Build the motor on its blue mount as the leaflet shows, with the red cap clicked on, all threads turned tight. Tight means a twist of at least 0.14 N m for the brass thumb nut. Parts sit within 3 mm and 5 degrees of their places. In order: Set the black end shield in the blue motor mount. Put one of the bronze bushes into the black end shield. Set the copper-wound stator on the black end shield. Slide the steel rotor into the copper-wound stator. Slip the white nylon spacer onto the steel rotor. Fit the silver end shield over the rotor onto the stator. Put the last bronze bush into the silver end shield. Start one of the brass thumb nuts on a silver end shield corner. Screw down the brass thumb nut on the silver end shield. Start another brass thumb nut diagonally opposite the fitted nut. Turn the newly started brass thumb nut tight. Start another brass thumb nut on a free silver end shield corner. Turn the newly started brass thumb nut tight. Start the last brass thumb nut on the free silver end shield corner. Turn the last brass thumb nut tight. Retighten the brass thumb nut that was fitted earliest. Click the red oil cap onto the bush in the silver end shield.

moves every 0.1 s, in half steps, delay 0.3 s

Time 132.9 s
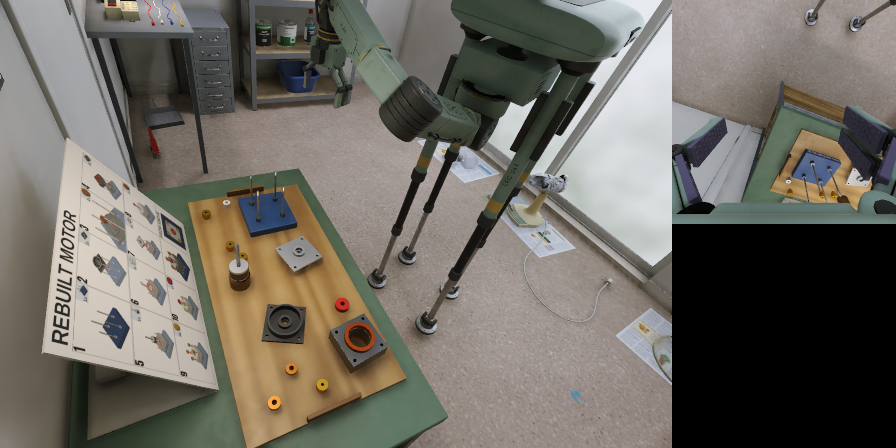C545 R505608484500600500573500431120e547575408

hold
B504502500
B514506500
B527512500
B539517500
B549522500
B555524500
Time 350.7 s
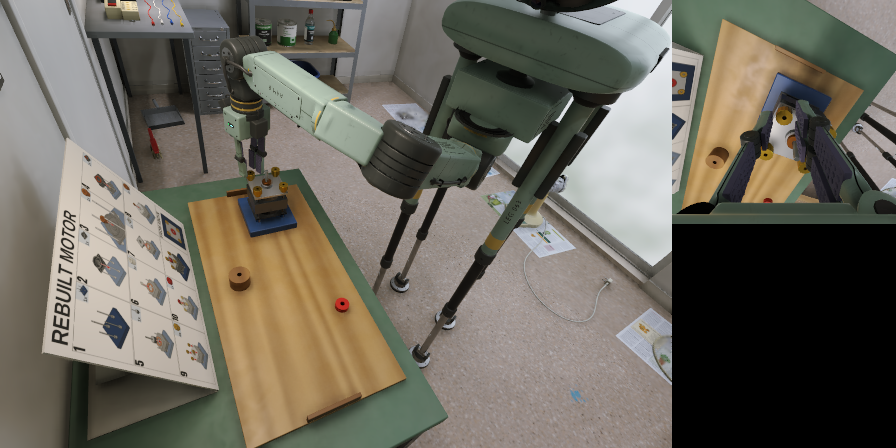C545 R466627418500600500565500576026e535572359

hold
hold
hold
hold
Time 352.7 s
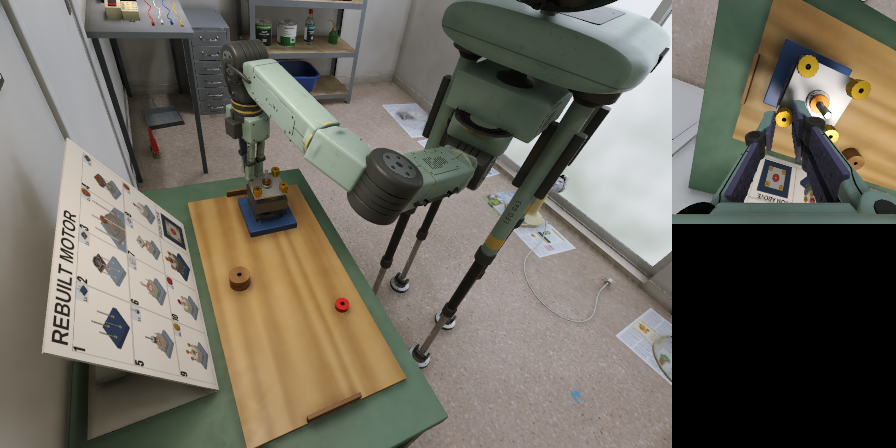C545 R466628418500600500568500427019e531584357

R498500501501574502500
R500500500500572500500
R500500500500572500500
R500500500500566500500e500502500
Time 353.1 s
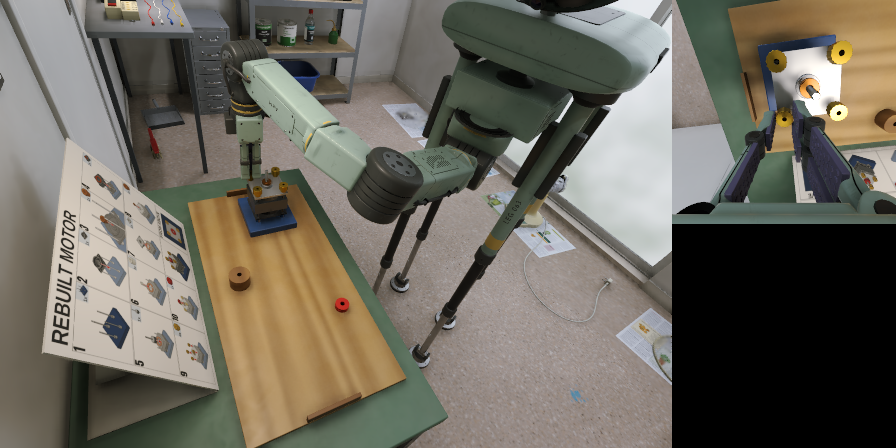C545 R466628418500600500530500405019e531584357

R500500500500540500500
R499500503500516500500
hold
R499500503501502502500
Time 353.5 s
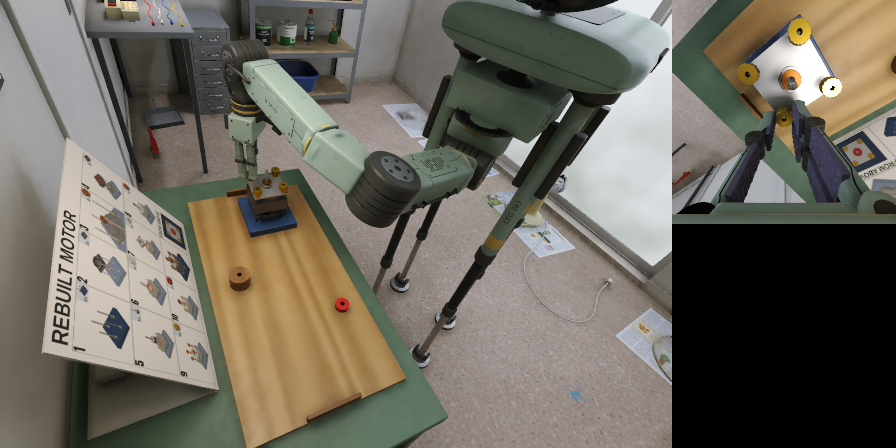C545 R466627418500600500480500402019e531586357

hold
hold
R498500501500500500510
R498500501500500500507
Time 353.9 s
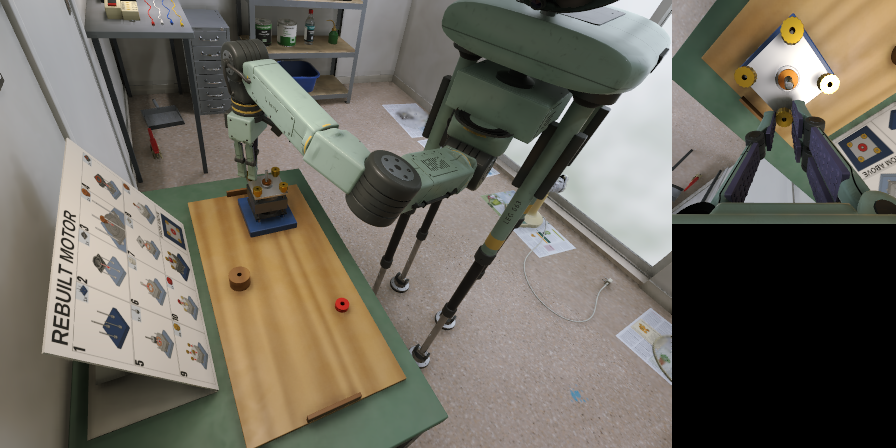C545 R466627418500600500473500404018e531585357

hold
hold
R500500500
hold
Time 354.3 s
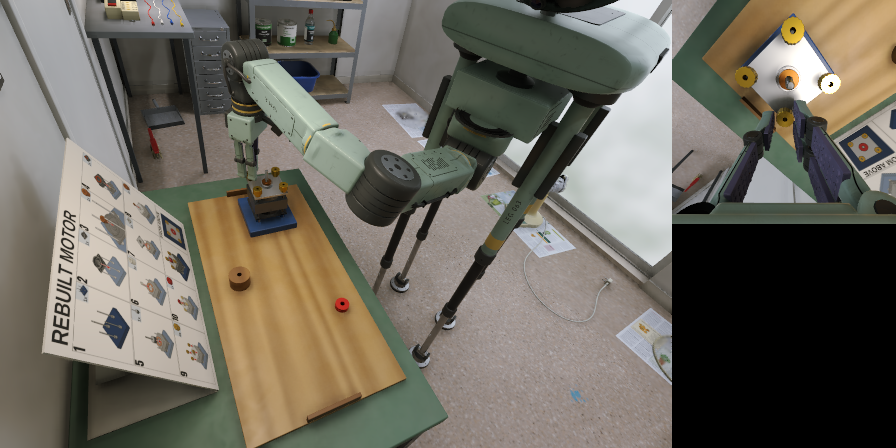C545 R466627418500600500473500404025e531585357

hold
hold
hold
hold
R502476499500494500518
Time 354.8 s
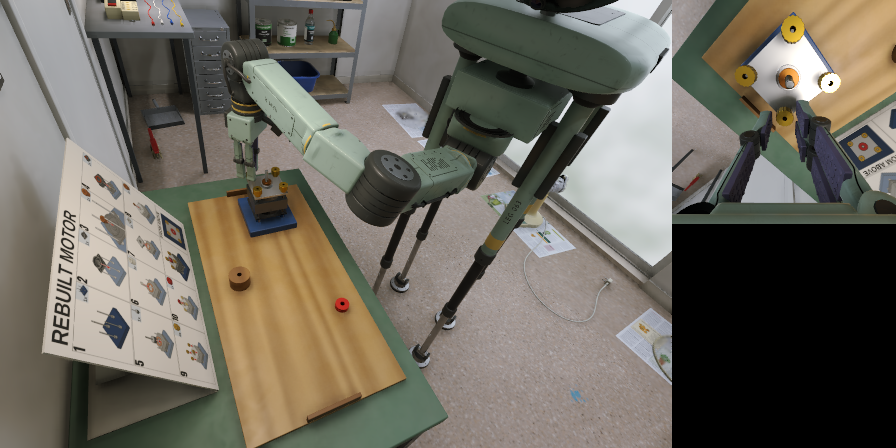C545 R466627418500600500473500404027e531585357

R506450494500490500500
R518432481500482500500
R534436461500476500500
R550468441500474500500
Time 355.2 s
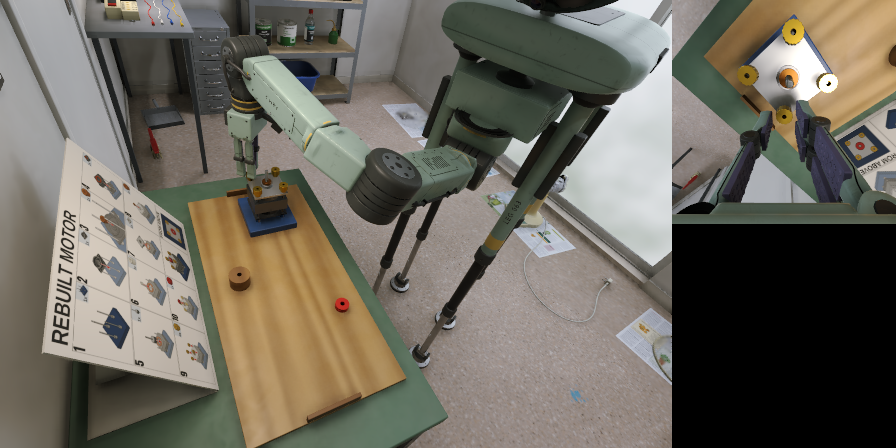C545 R466624418500600500476500403029e531584357

R559506430500474500500
R563532428502474499500e580512440
R564542427501472497500e587512443
R564544427501472497500e596492454
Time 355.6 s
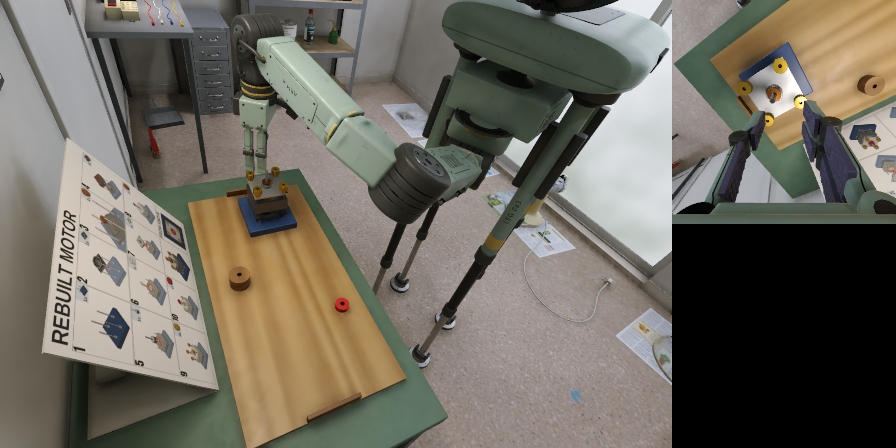C545 R473614410499600500490500401044e539578353

R563542428499474498500e596494461
R564542427499474498500e596506464
R564544427500472500500
R563544428502472499500
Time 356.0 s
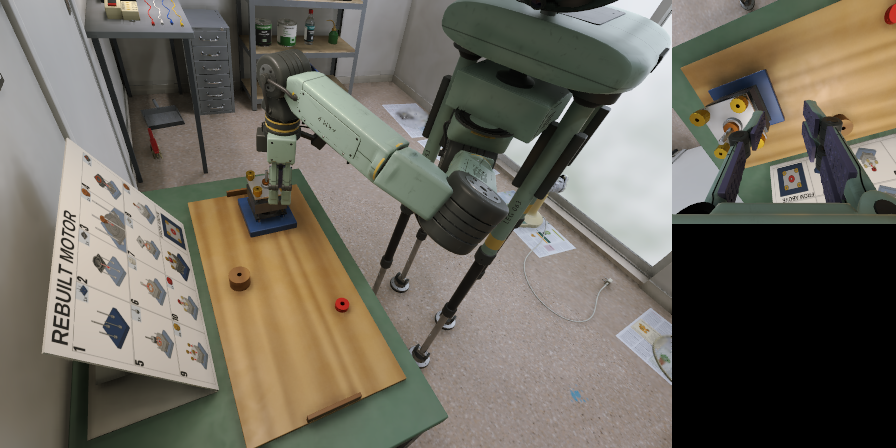C545 R487622395500600500510500400044e557580341

R561542429501474497500
R563542428499474498500
R564542427500472500500
R561540429500472500500
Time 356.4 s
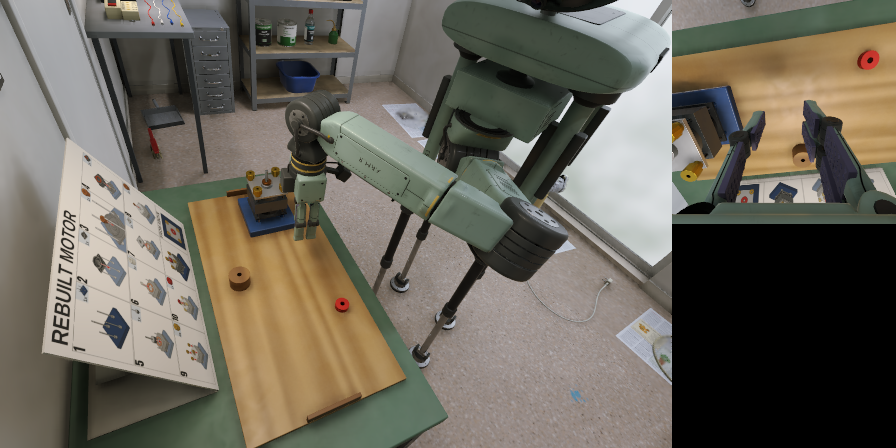C545 R502632378500600501532501405044e578583334

R561542429499474498500
R560542432499474498500
R556540437499476498500
R541538454500480500500
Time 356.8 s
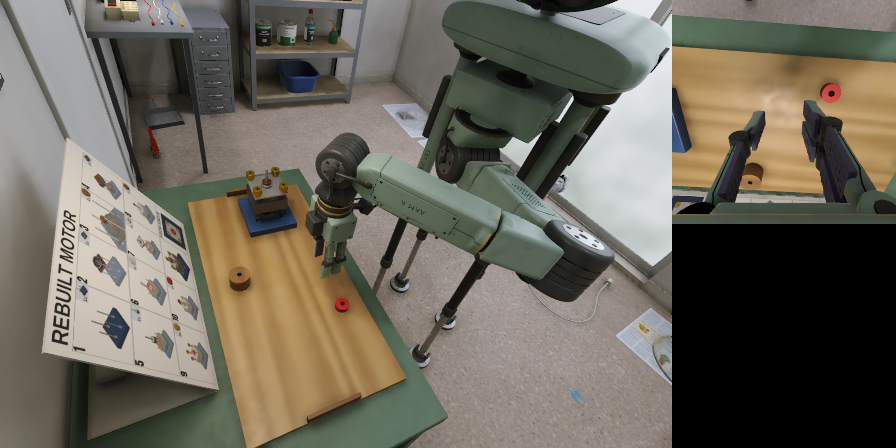C545 R515641362499600501550501413044e598589332

R521534474500486500500
R510522489
R503508498
hold
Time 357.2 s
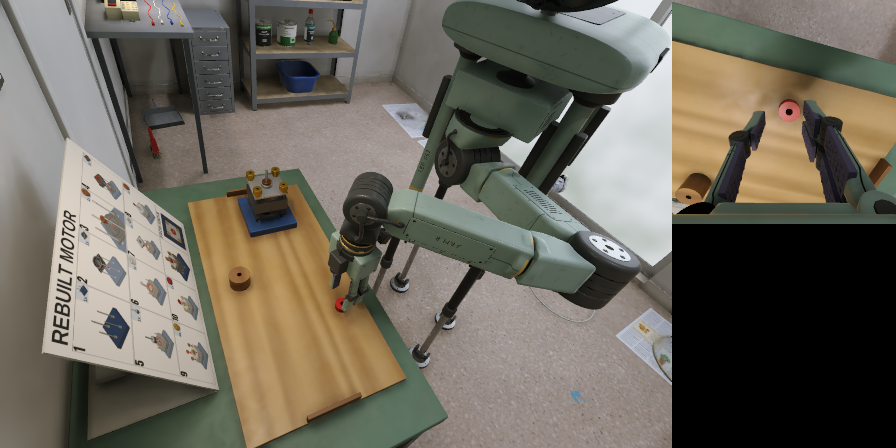C545 R525650351499600501563501422044e613595333

hold
R497514499
R497526499499500498493
R497522499
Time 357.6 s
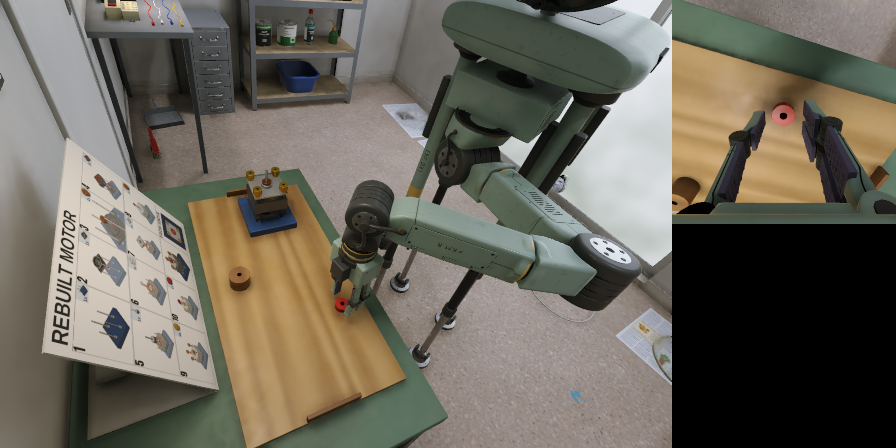C545 R526652350500600501565501424044e615596334

R498512501
R500504500
hold
hold
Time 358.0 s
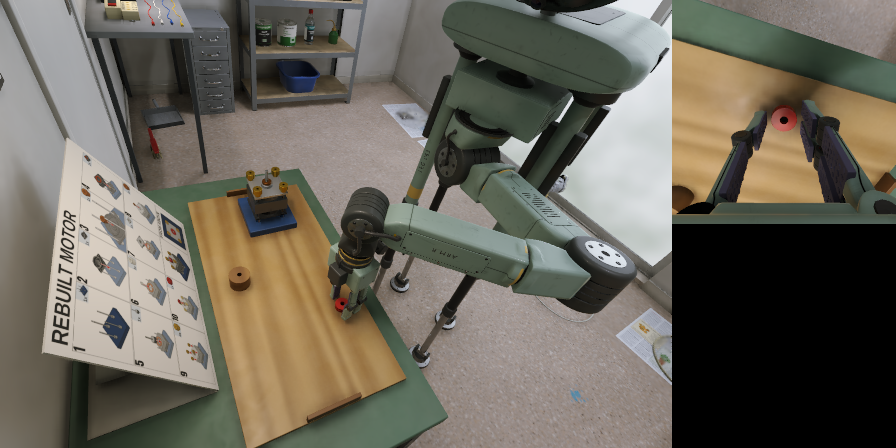C545 R526655350501600500564500424037e614598333

R500500500500500500463
hold
hold
hold
hold
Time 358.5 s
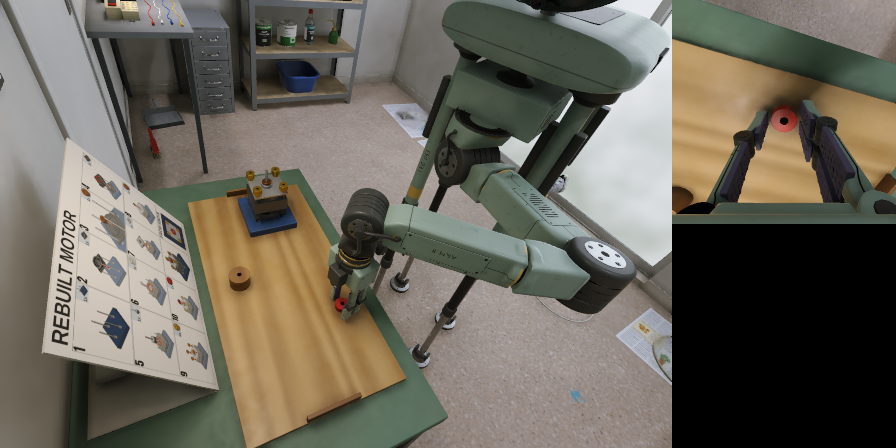C545 R526656350501600500564500424037e614598333

hold
hold
hold
R494480509500498500500
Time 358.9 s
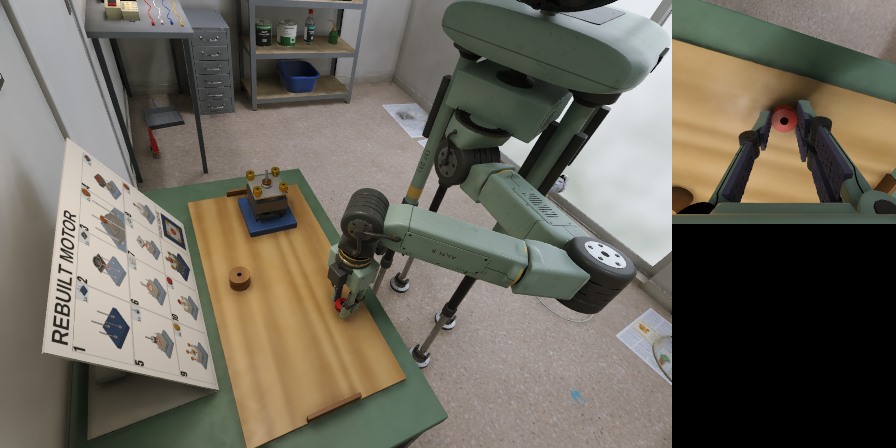C545 R526656350501600500565500424028e614598333

R483462521500494500500
R466454544500490500500
R452456562500490500500
R445454572500488500500
R445454572501488502500
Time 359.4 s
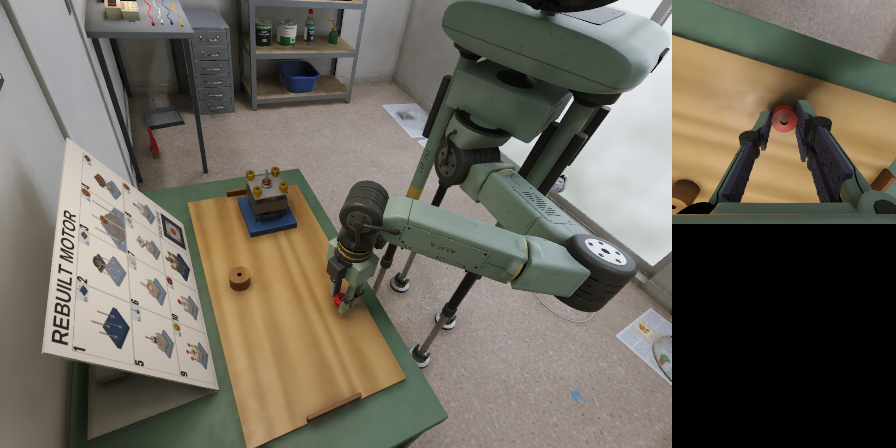C545 R524652352500600500566500425028e612596333

R445454572501488502500
R443454573501488502500
R445456572500488500500
R444454575502488499500
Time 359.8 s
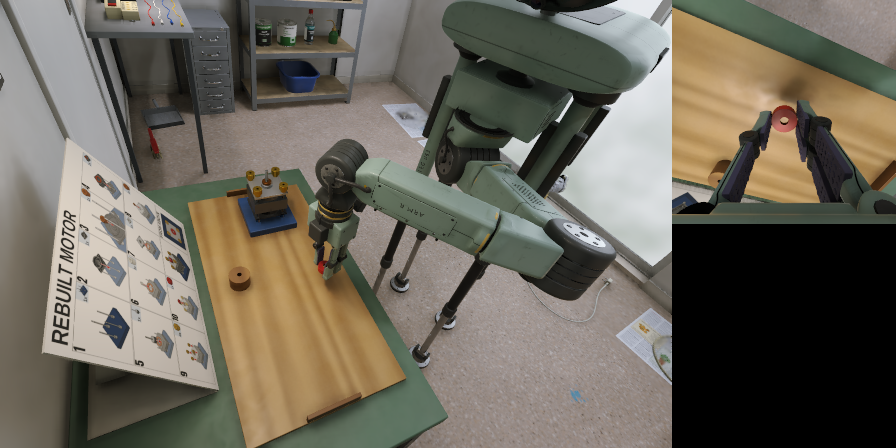C545 R515643364501600499571499430028e596588332

R444452575502488499500
R445454572501488502500
R445456572501488502500
R445456572501488502500
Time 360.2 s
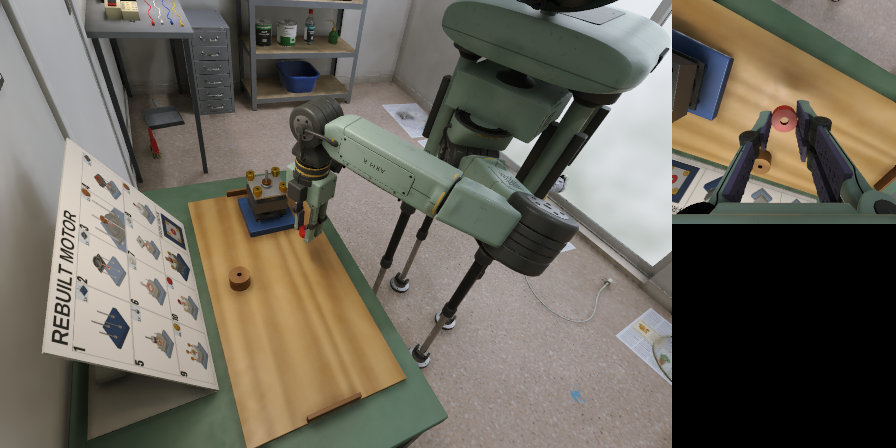C545 R501632382501600500578499438028e577579335

R444454575501488502500e418488542
R444454575501488502500e417494545
R448464567500488500500
R455476558500490500500
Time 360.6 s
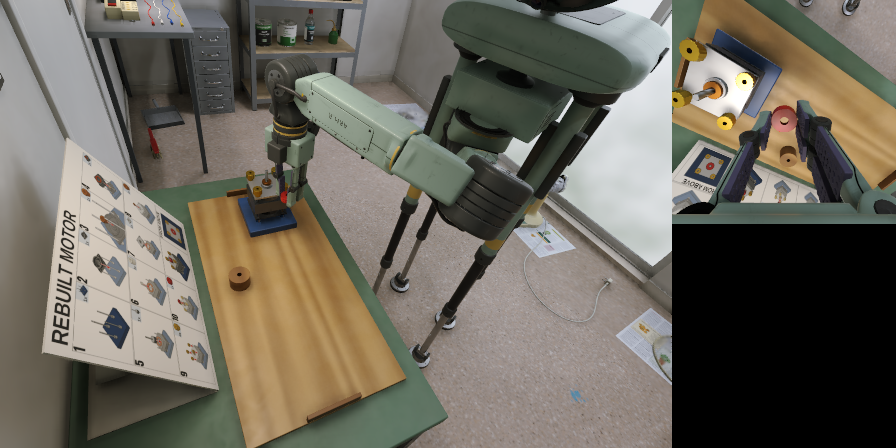C545 R491624395501600500583499444028e560572343

R472502538501492502500
R490522514
R498524501501498502500
R500512500
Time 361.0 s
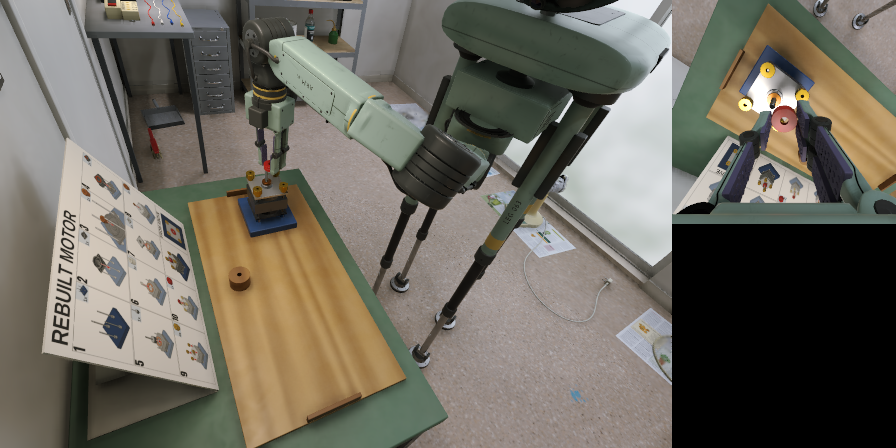C545 R479615410501600500588499452028e544569353

R500504500
hold
hold
hold
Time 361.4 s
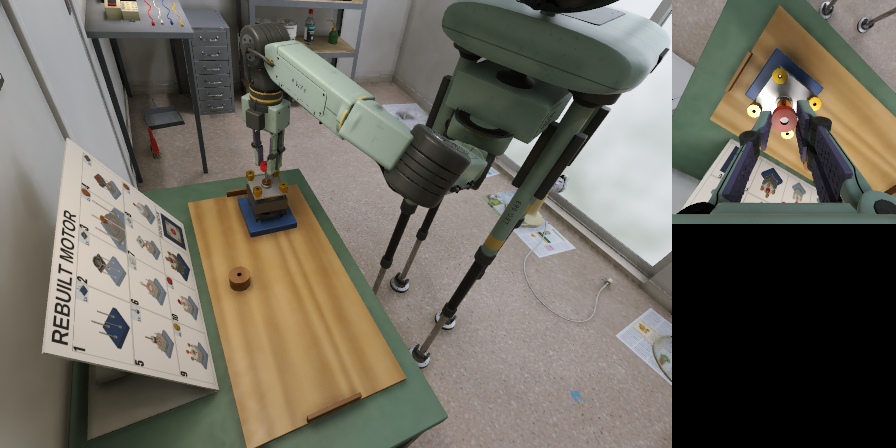C545 R477618414500600501589500454028e543570354

R500502500
R500506500
R500510500
R500512500
R500512500
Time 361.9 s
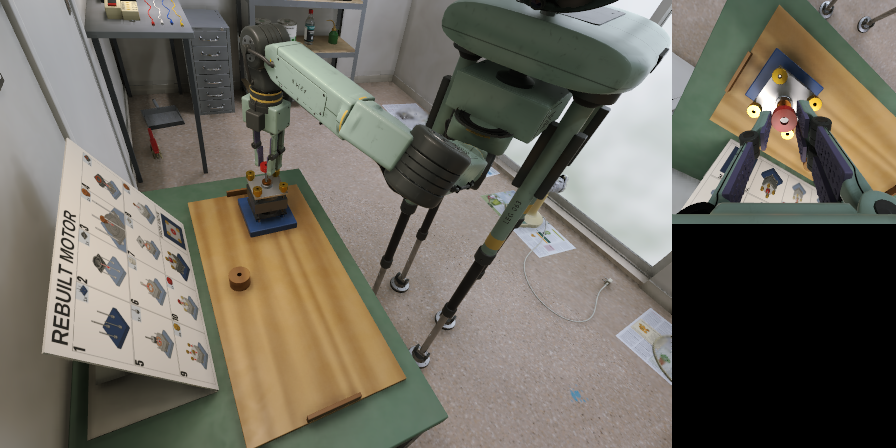C545 R477619414500600501589500454028e543570353

R500512500
R500512500502500499500
R500512500
R500510500
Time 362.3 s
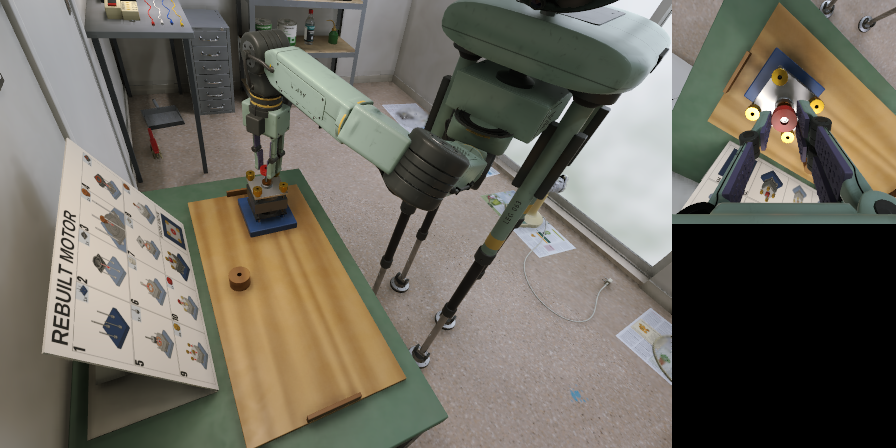C545 R477621414500600501589500454028e543571353

R500510500
R500512500
R500512500
R500512500
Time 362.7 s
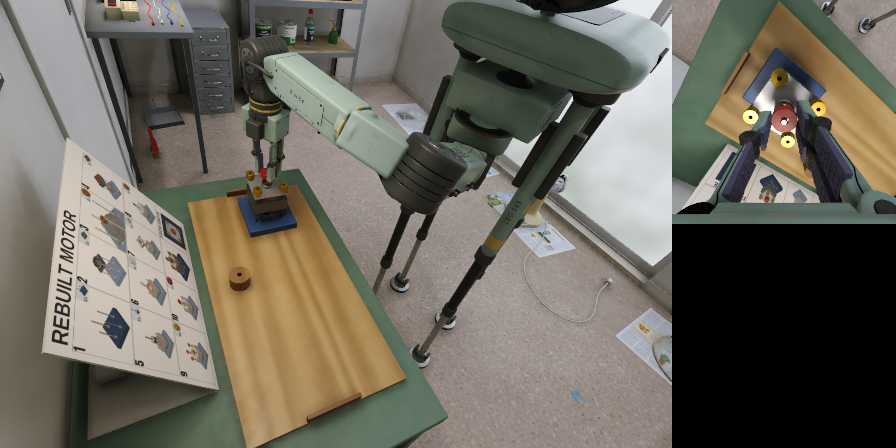C545 R477623414501600501589500454028e543573353

R500512500
R500512500
R500512500
R500512500
